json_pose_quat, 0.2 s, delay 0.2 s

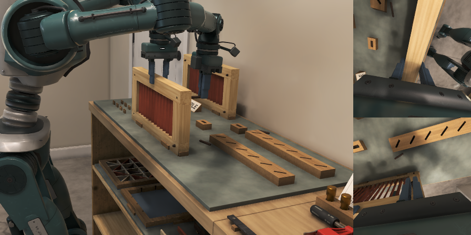R 498 -79 194, -5 -1 -100, 21 -98 0, 7. L 391 88 204, 0 -1 -100, -98 -21 0, 35. Base. Camera 131 -1316 484, 22 94 -27, 98 -22 4
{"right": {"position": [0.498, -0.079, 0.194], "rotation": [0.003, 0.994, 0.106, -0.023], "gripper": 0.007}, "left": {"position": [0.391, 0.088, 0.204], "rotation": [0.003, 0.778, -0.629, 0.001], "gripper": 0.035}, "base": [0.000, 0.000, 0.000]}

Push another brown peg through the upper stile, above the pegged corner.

{"right": {"position": [0.493, -0.080, 0.194], "gripper": 0.000}, "left": {"position": [0.392, 0.088, 0.204], "rotation": [0.002, 0.778, -0.628, 0.002], "gripper": 0.000}}
